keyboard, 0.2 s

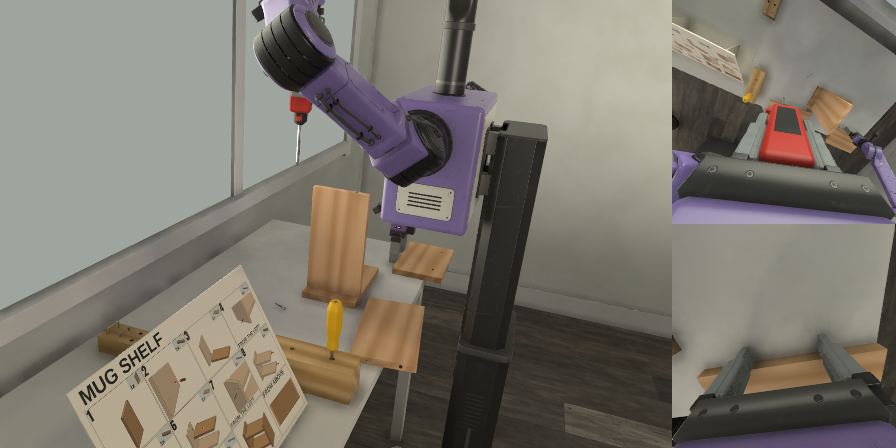R 250 682 1648, -1 100 0, 34 0 94, 90. L -60 125 1112, -1 100 1, 7 -1 100, 46. Base. Camera 1458, 3 34 94, 100 -7 0

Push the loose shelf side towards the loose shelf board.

L> x10
